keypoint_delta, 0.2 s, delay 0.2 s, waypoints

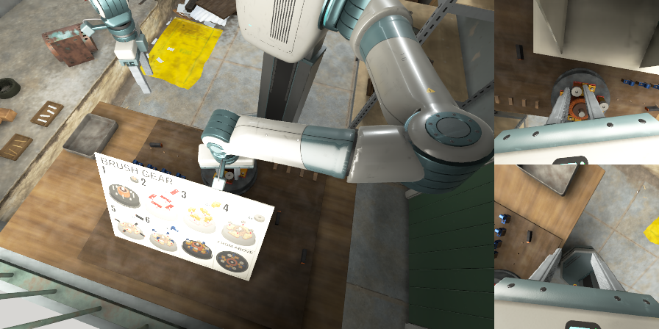R -319 593 593, 0 100 0, -9 0 100, 72. L -33 632 265, 0 100 7, -100 0 -2, 31. Base. Camera 746, 3 90 43, 100 -3 0

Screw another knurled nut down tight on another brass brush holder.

R500500500500500500500500500 L504500507516500445468500530 B500500500
